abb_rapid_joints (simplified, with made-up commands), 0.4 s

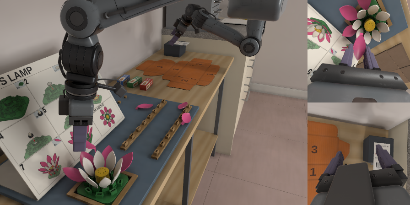R joints -5 3 -1 123 29 -80 -51, 494 -309 133, 60 -11 -79, 27 -90 33, 94. L joints 77 106 -96 83 -63 3 112, 245 753 142, 12 10 -99, -68 73 -1, 31. Torso joints 436. Base. Camera -158 1121 512, 43 -78 -46, -88 -48 0
T_ROB_R: MoveAbsJ [-4.9,2.8,-1.2,122.9,29.2,-79.6,-50.6], v10, fine, tool0;
T_ROB_R: g_MoveTo 94.0;
T_ROB_L: MoveAbsJ [76.7,105.8,-96.0,82.9,-63.1,2.8,111.6], v10, fine, tool0;
T_ROB_L: g_MoveTo 31.0;
Set_torso [436.1];
Set_base [0.0,0.0,0.0];

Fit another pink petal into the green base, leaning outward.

T_ROB_L: MoveAbsJ [75.6,99.3,-98.3,64.8,-60.6,4.4,127.3], v300, fine, tool0;
T_ROB_L: g_MoveTo 29.0;
Set_base [-0.1,0.0,0.0];
